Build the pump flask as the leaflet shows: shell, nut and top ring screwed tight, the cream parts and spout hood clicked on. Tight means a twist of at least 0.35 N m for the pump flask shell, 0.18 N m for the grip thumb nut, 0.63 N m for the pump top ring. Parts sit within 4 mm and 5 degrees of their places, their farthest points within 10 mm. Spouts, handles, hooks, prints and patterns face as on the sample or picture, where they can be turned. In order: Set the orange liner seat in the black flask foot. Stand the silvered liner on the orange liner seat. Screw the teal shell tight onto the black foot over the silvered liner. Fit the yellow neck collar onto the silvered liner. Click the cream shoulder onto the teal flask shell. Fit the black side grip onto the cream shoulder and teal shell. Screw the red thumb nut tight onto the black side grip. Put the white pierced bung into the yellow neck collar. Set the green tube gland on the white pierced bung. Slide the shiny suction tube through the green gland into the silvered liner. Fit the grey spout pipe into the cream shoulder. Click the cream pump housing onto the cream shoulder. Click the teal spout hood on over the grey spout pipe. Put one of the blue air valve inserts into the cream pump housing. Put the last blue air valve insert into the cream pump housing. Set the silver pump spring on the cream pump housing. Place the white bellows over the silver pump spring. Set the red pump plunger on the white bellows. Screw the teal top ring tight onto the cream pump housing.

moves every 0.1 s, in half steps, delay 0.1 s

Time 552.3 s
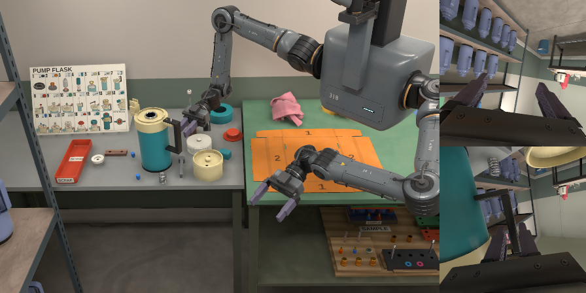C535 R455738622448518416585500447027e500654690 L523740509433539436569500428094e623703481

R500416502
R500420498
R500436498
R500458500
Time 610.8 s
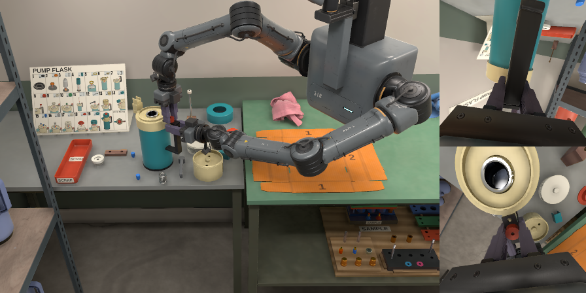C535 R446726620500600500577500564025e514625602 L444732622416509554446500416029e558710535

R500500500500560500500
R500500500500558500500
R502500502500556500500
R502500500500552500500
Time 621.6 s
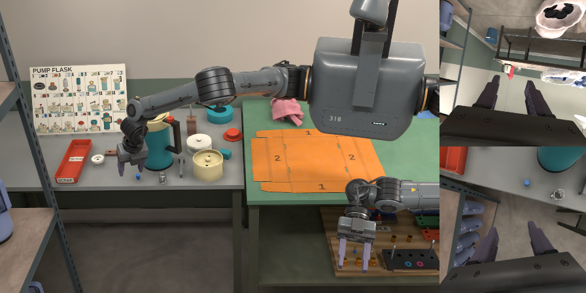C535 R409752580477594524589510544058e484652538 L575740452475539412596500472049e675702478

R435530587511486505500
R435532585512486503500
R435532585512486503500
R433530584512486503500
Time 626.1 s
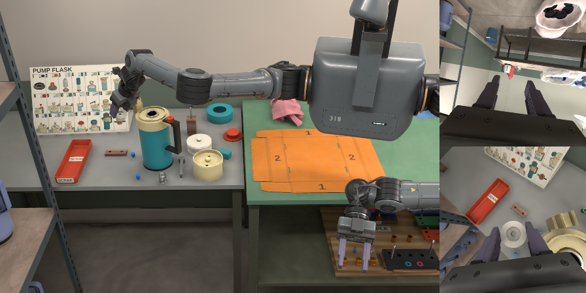C535 R401717629459585534566501575049e476654548 L574740452475539411596500473049e675702478

R597474518500494498500e520496472
R592500524e510508481
R578516524502496498500e505506491
R560518520e500506500
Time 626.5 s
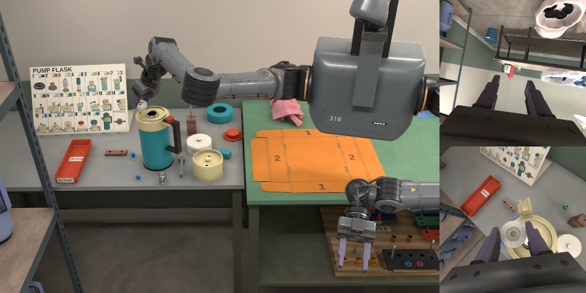C535 R421715634458584533563501578049e479653543 L575740452475539412596500473049e675702478

R540514515
R521508509500500498500
hold
hold
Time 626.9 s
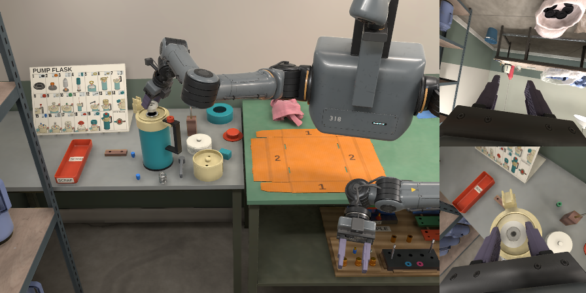C535 R426717636458585533563500578049e479654543 L575740452475539412596500472049e675702478

R498510500
R500522500
R500526500
R500526500
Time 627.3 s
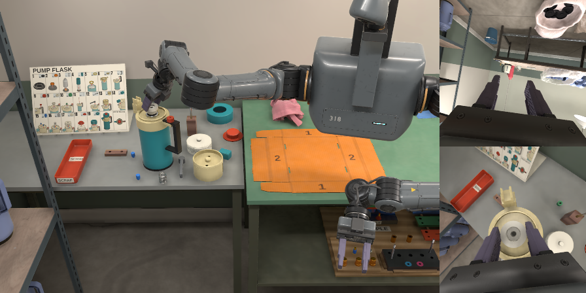C535 R426721636459585533563500578049e478656543 L575740452475539412596500472049e675702478

R502528498
R505536495
R509538493
R511536493
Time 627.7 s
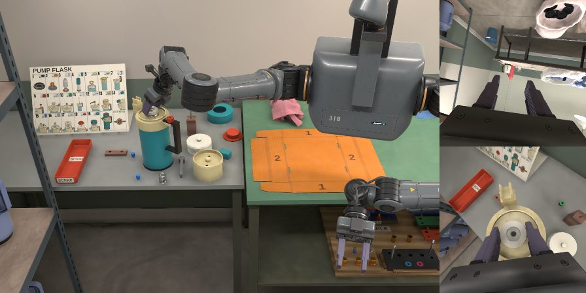C535 R426724636458584534563500578049e478658542 L574740452475539412596500472049e675702478

R509530495
hold
R507524495
R506520497
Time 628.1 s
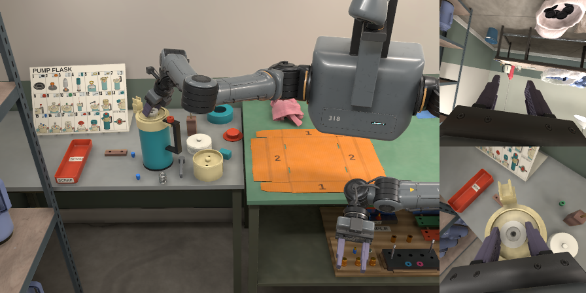C535 R426725636457583535562500578048e479658542 L574740452475539412596500472049e675702478

R504510499
R502500500
R502498502
hold
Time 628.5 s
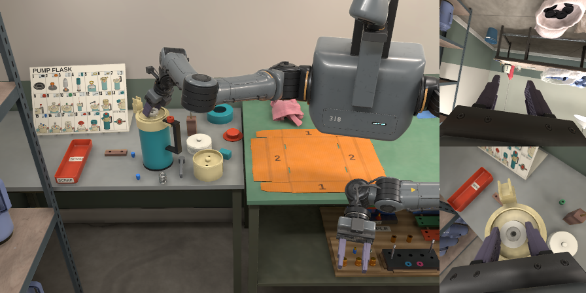C535 R426725636458585533563500578048e478657543 L575740452475539412596500472049e675702478

hold
hold
R500498500500500498510
hold
R500498500500500500500
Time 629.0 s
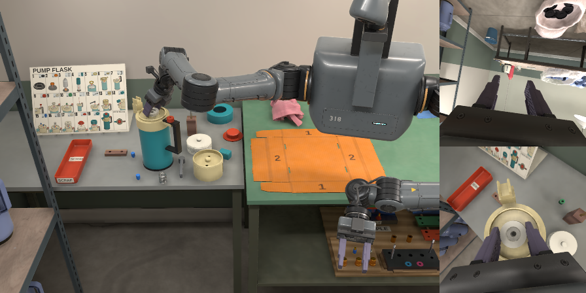C535 R426725636459585533563500578048e478657543 L575740452475539412596500472049e675702478

hold
hold
hold
R500500498
R505488495
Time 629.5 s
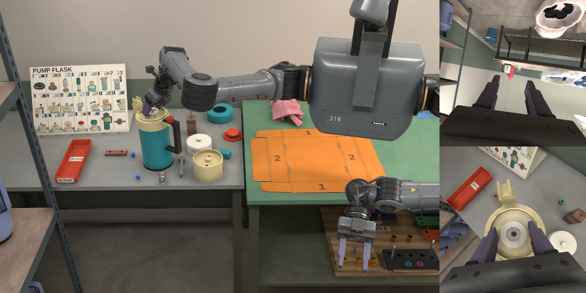C535 R426724636459585533563500578058e478657543 L575740452475539412596500472049e675702478

R510476487
R504468470
R494464453
R483468443
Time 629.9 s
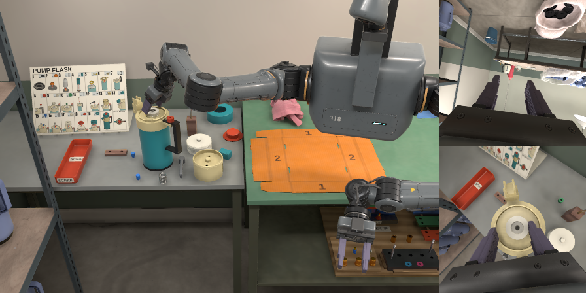C535 R427718629459585533563500578058e483655538 L575740452475539412596500473049e675702478

R475474440
R478480453
R486486470
R494494487
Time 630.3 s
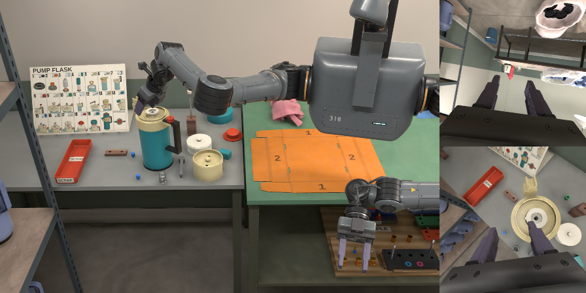C535 R423713619459585533563500578058e488654532 L574740452475539411596500473049e675702478

hold
hold
B498500496
B491499485
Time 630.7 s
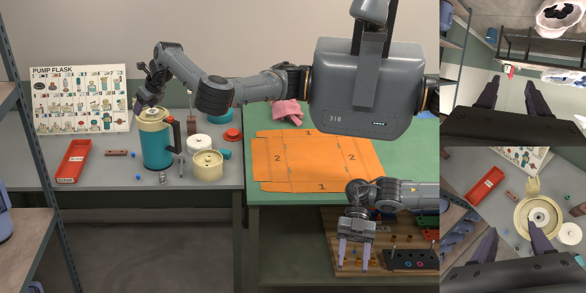C535 R423713619459585533563500578058e488654533 L574740452474539412596500472049e674702478

B481498469
B472497454
B465496443
B460496436
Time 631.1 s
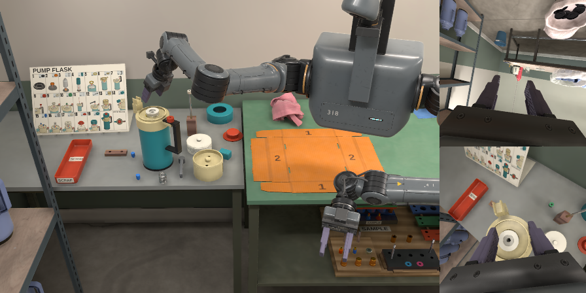C535 R431713655464585538573500569058e485654560 L559740469463539416592500460049e662702482

B459497433
B460497435
B464497442
B471497451
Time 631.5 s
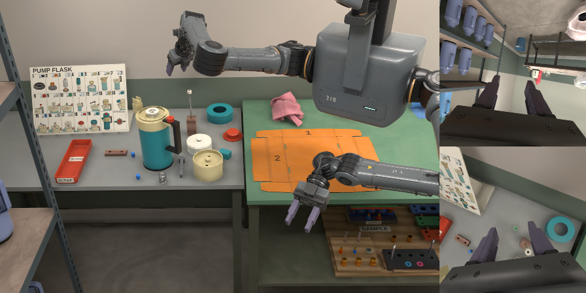C535 R452713706472585545585500553058e487654603 L541740499447539425582500442049e645702490

B479498465
B488499481
hold
hold
